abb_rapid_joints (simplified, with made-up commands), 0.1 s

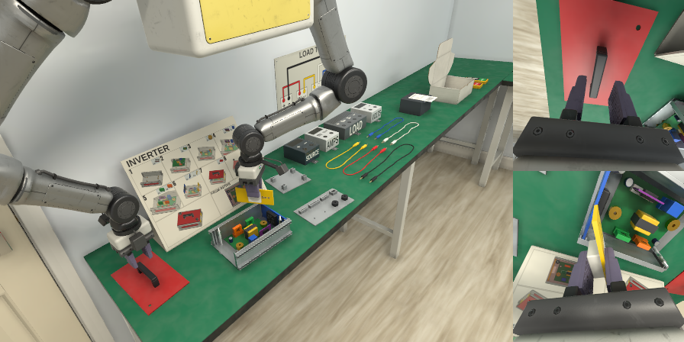R joints -11 26 -67 106 -1 -79 39, 95 -79 126, 0 0 -100, -50 87 0, 19. L joints 24 50 -103 99 19 -47 -91, 164 285 80, -1 0 -100, 7 -100 0, 34. Torso joints 682. Base. Camera -550 444 694, 66 -55 -52, -68 -72 -10
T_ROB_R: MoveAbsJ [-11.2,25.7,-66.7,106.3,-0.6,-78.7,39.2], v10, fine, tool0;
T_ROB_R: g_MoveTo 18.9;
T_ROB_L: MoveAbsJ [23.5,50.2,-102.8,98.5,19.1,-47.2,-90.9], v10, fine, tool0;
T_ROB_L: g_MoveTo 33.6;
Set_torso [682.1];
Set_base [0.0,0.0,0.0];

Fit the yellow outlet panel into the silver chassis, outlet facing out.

T_ROB_R: MoveAbsJ [-14.6,16.9,-64.8,102.3,-6.3,-81.3,48.3], v400, fine, tool0;
T_ROB_R: g_MoveTo 0.0;
